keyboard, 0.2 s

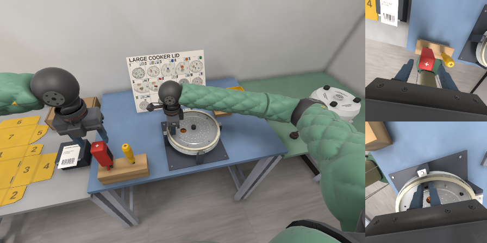R -41 582 470, 0 100 0, -15 0 99, 16. L -282 438 309, 0 100 0, 97 0 22, 62. Base. Head -10 48. Camera 688, 0 74 67, 100 0 0

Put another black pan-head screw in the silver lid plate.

R> r5 z7
